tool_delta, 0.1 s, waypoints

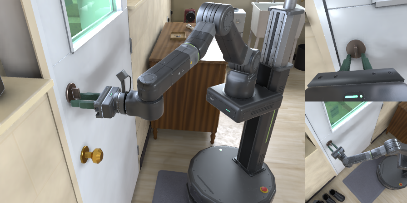R -235 384 651, -99 0 15, 15 0 99, 32. Camera 1512, -1 52 85, 100 2 0

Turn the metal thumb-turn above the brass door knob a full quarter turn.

R519500500500500500491
